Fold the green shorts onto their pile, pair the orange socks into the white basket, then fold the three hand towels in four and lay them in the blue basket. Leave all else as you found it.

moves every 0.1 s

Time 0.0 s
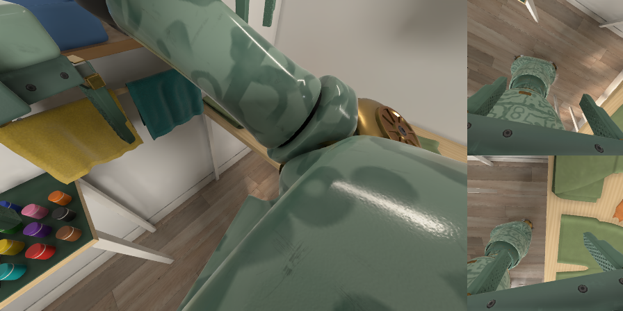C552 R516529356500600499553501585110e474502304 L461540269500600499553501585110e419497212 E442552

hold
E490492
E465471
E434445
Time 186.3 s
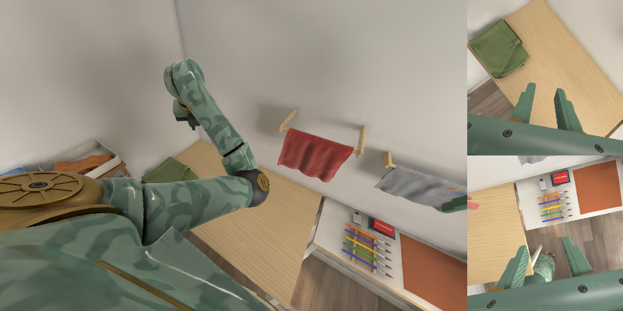C543 R630586286515596524583501445051e631547204 L471580368494588548599501511030e511578302 E534543

hold
hold
hold
hold
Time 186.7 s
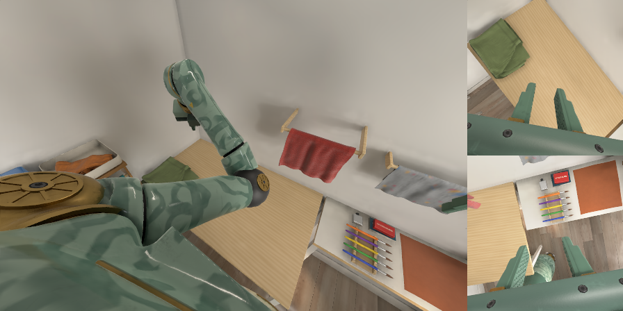C543 R630586286516596524583500445051e632547203 L472580368495588548599500511030e513578301 E534543

hold
hold
hold
hold
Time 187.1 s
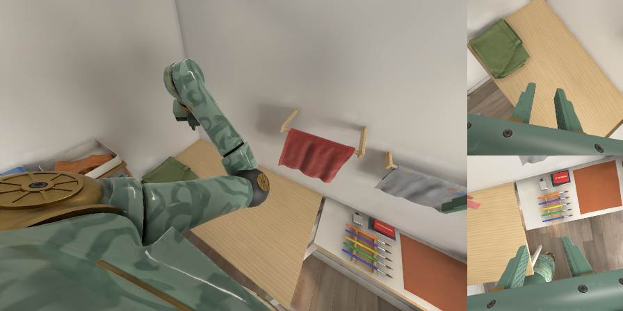C543 R630586286516596524583500445051e632547203 L472580368495588548599500511030e513578301 E534543

hold
R500502499 L500502499
R499507500e500506500 L500507500e503504499
R499513500e501512500 L499513500e504510500
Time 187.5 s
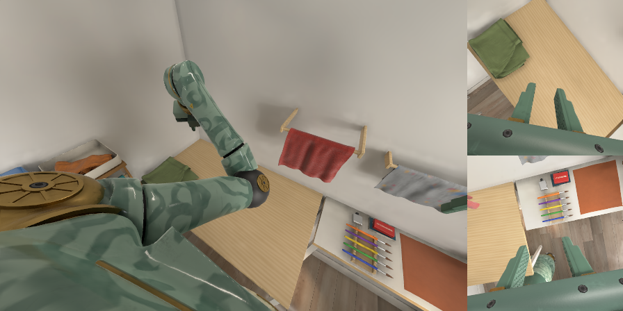C543 R630586286516596524583500445051e632547203 L472580368495588548599500511030e513578301 E534543

R500519500e501518500 L500519500e502518501
R501523500e501521500 L500523500e500523500
R500526500e501522499 L500526500e500525499
R499525499e501522500 L500525500e500524499
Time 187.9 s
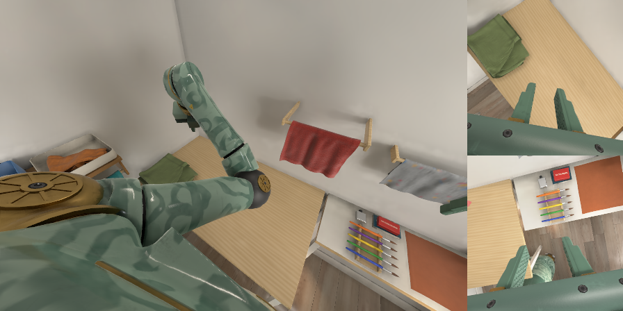C543 R630588286516596524583500445051e632547203 L471581368495588548599500511030e513578300 E534543

R499520499e501520500 L499520499e501521501
R500520500e501520500 L499520499e501521501
R500519500e501519501 L500519500e501520502
R500520500e501520500 L500520500e501521502
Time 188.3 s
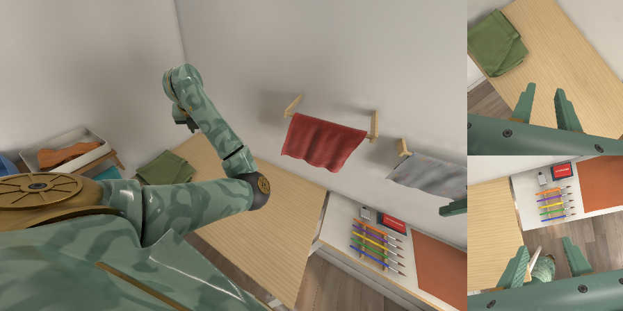C543 R629588285516596524583500445051e632548202 L471582367495588548599500511030e513580300 E534543

R500520499e501520500 L500520500e501521502
R500520499e502520500 L499520500e501521502
R499520500e502519501 L500519500e501520502
R499520500e502519501 L500520500e501521502
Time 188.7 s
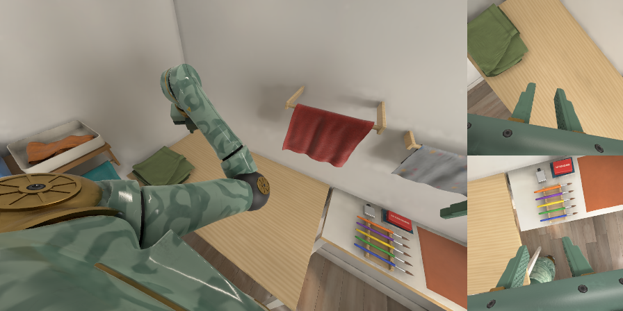C543 R629588284516596524583500445051e632547201 L470582366495588548599500511030e513580300 E534543

R500519500e502520501 L500520499e502521502
R500521500e502521501 L499521499e502522503
R500521500e502521501 L499520499e502521503
R499517499e502519500 L499517500e502519504
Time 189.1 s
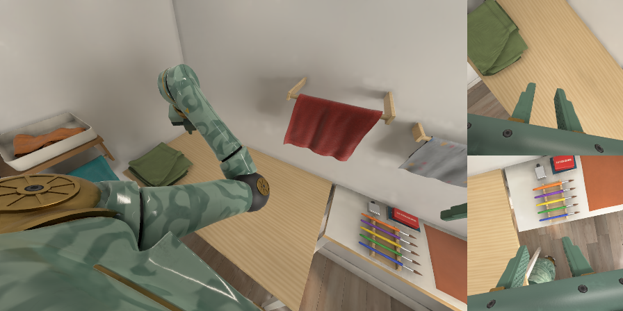C543 R627588283516596524583500445051e632546200 L469582364495588548599500511030e512579299 E534543

R499511499e502516501 L500512500e503515506
R500505499 L499506499
L499501499
hold
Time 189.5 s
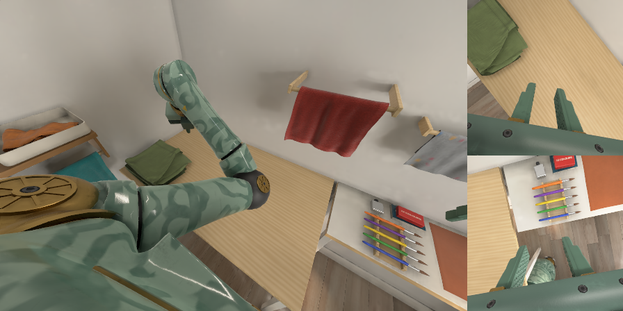C543 R627585281516596524583500445051e632544198 L468579363495588548599500511030e512578300 E534543

hold
L500501500
hold
E490496
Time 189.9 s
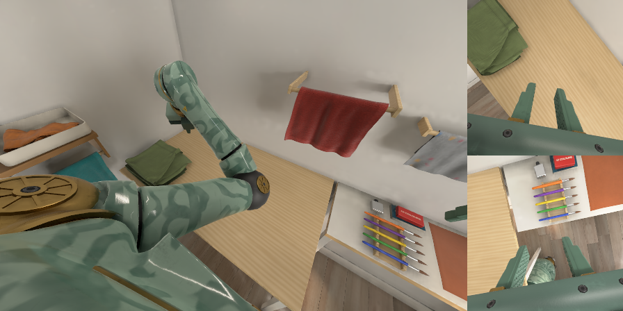C543 R627586281516596524583500445051e632545199 L468580363495588548599500511030e512578300 E534543

E465488
E432477
E404468
E392464
